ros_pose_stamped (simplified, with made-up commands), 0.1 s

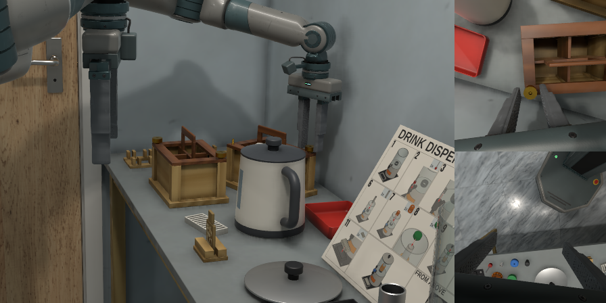R 406 -176 309, 0 0 -100, -35 94 0, 128. L 581 601 127, 0 0 -100, -87 49 0, 37. Base. Camera 860 -1141 597, -26 93 -27, 96 28 3
right_pose: {position: {x: 0.4057, y: -0.1755, z: 0.3090}, orientation: {x: 0.176, y: -0.984, z: 0.000, w: 0.000}}
right_gripper: {position: 0.1280}
left_pose: {position: {x: 0.5807, y: 0.6010, z: 0.1269}, orientation: {x: 0.505, y: -0.863, z: 0.001, w: 0.003}}
left_gripper: {position: 0.0371}
base: {forward: 0.0000, left: 0.0000, turn_left: 0.000}

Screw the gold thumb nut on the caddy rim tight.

right_pose: {position: {x: 0.4056, y: -0.1755, z: 0.3091}, orientation: {x: 0.176, y: -0.984, z: -0.001, w: 0.000}}
left_pose: {position: {x: 0.5803, y: 0.6018, z: 0.1274}, orientation: {x: 0.268, y: -0.963, z: 0.000, w: 0.003}}
left_gripper: {position: 0.0001}
base: {forward: 0.0000, left: 0.0001, turn_left: 0.000}
